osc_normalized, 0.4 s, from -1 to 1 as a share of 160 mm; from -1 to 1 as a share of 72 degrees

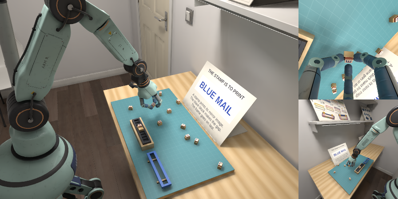R 467 86 98, 34 6 -94, 94 7 34, 20, tips 0 -19 146, 18 10 146, -13 8 144. Base. Camera 169 -698 755, 26 76 -60, 94 -35 -3

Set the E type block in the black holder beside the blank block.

[-0.479, -0.550, -0.012, -0.150, 0.090, -0.284, 0.92, 0.000, 0.000, 0.000, 0.000, 0.000, 0.000, 0.000, 0.000, 0.000, 0.000, 0.000, 0.000]
